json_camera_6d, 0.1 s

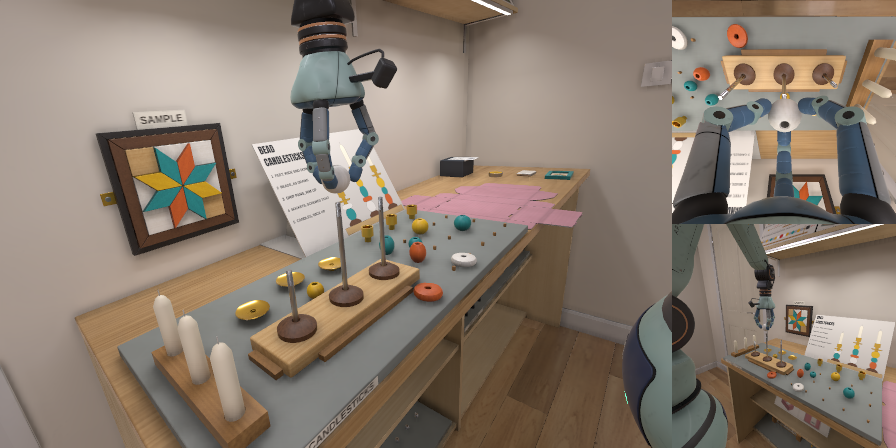R -1 -68 454, 10 95 30, -95 17 -24, 35, tips 0 -25 147, 23 13 146, -22 13 146. Base. Camera 1109, -9 -95 -31
{"arm": {"position": [-0.001, -0.068, 0.454], "rotation": [0.282, 0.266, -0.922, -0.955, 0.174, -0.242], "gripper": 0.035, "thumb": [0.000, -0.025, 0.147], "index": [0.023, 0.013, 0.146], "middle": [-0.022, 0.013, 0.146]}, "base": [0.000, 0.000, 0.000]}

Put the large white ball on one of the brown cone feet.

{"arm": {"position": [0.001, -0.059, 0.458], "rotation": [0.282, 0.265, -0.922, -0.955, 0.173, -0.242], "gripper": 0.020, "thumb": [0.000, -0.020, 0.145], "index": [0.017, 0.010, 0.144], "middle": [-0.015, 0.008, 0.144]}, "base": [0.000, 0.000, 0.000]}
